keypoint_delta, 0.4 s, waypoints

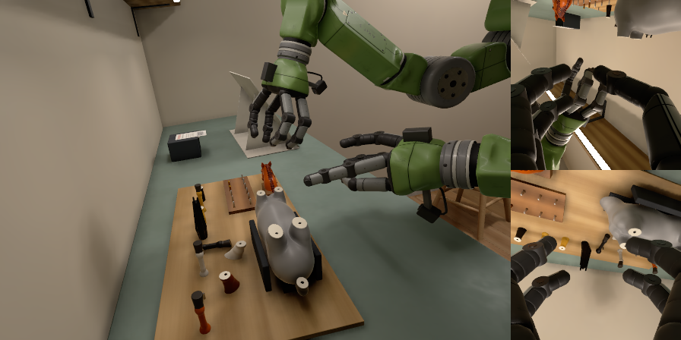R 11 173 560, -36 92 -17, 47 2 -88, 67, tips 18 -47 147, 18 36 138, -18 36 138, -18 -36 138. L 117 190 453, -72 15 67, -67 9 -74, 21, tips 18 4 145, 18 -33 147, -18 -33 146, -18 101 131. Base. Camera 359, -5 38 92, 99 12 0

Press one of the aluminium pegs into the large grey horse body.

R482514512519503460505502523t500517484i500482492m500482492r500518492 L463529547515513518530520516t500500500i500500500m500500500r500502498 B500500500
